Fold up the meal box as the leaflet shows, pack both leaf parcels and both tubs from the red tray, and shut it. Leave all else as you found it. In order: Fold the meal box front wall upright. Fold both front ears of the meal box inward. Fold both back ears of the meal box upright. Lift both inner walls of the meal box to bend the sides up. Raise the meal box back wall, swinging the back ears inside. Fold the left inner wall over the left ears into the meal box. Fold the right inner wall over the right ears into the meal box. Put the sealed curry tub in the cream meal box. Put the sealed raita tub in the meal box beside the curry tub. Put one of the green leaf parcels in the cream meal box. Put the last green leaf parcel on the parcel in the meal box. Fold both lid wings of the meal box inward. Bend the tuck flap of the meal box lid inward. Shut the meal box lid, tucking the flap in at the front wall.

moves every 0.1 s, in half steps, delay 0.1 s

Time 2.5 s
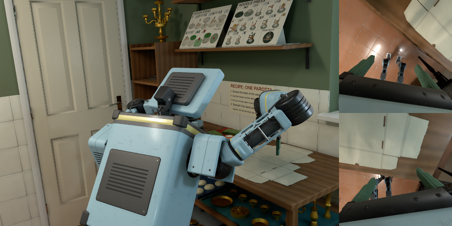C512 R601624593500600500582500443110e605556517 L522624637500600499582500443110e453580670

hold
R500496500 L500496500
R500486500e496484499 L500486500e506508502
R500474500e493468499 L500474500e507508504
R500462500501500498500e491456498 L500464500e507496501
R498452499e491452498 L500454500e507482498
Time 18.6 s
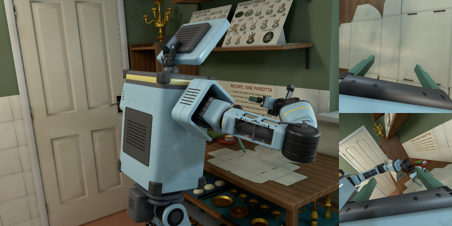C512 R601567603471503596590536526110e595573477 L607642666535591476412522457110e515582699

L495492459476486523500e525496480
L495492466481488519500e520496484
L498494473486492515500e515498488
L501494484490496508500
L500498493495498504500
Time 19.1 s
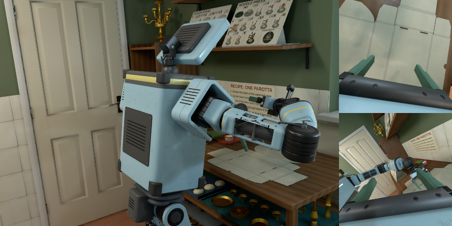C512 R601567603471503596590536526110e595574477 L607640658523590464415501447110e520582695

hold
hold
hold
R481540519481492485500
R463580536460486470497
R458596544451482465500
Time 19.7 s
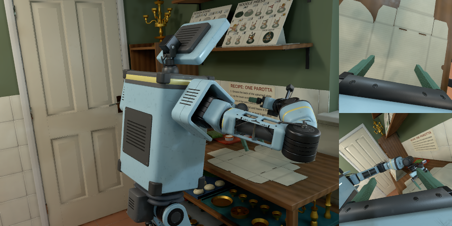C512 R598573606468514594591532526110e599573481 L607640657523590463415500447110e520582695

R463596540450484463500
R466598535450484463500
R468596532450484463497e546486588
R469598530450484463500e543486601
R473596528450482463500
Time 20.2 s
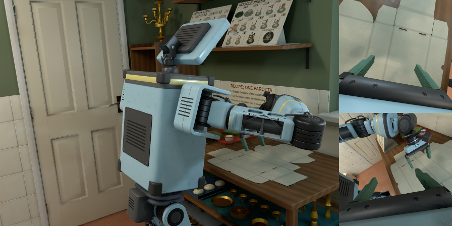C512 R588599616468563570594513531104e611570503 L607640658523590463415500447110e520581695

R475598524450482463500
R478598519450482463497
R483598515453484463500
R487600513453482463500e501498629
R492600505451482465500e491500627
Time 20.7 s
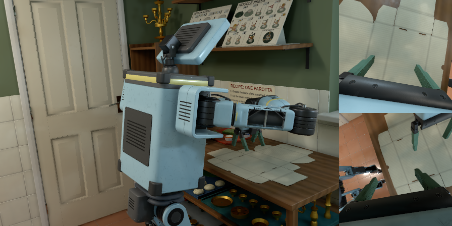C512 R582626622487595529590499544101e615570536 L607640658523590463415500447110e520582695

R498592499453484466500
R499556497472490477500
R498518499491496492497
R501500498498500499497
hold
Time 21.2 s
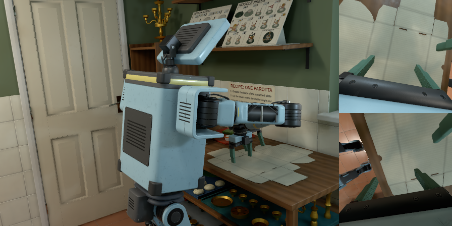C512 R581641622505600503584494553098e612571552 L607640658523590463415500447110e520582695

hold
hold
hold
hold
L498540499500500500484
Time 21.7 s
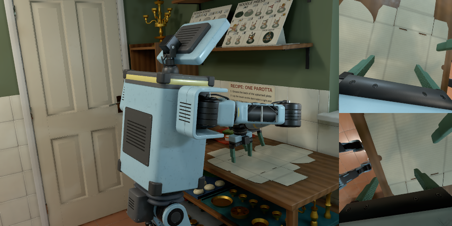C512 R582641622505600503585494553098e612571552 L607640658523590463415500447110e520582695

L496578500500500500467
R500502500 L494580498
L498550499500500500467
L497536501
L497530501
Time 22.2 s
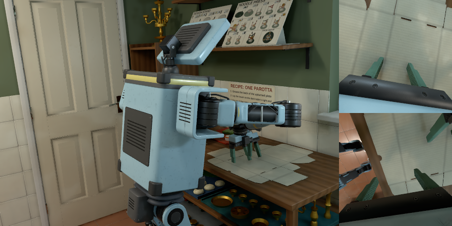C512 R582641622505600503585494553098e612571552 L606655658523590463415500447060e520590692

L498520499
hold
hold
hold
R493514496 L488516493
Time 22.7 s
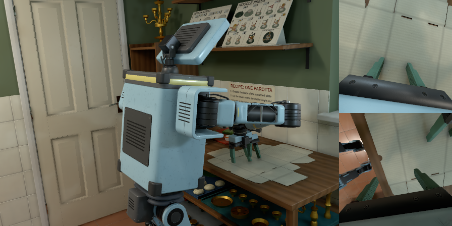C512 R581641622505600503585495553098e612571552 L606656658523590462415500447060e520590691

R483530489 L478514486e486500515
R477536488 L470512481
R477532488 L468514480
R486520491 L478514486
hold
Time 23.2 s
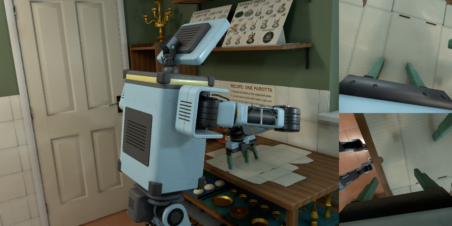C512 R576649619505600503585494553098e611576552 L601655655524590463416500446059e516590695

hold
hold
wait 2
R507526504
R513550506
R510552504 L495518497
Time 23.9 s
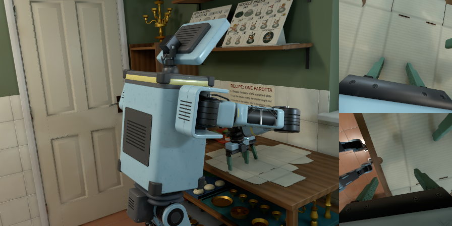C512 R577653619505600502585495553098e611579552 L601656655523590463416500447060e516590695

R505538503502498501500 L495522497
R502522501 L495524497
hold
hold
hold
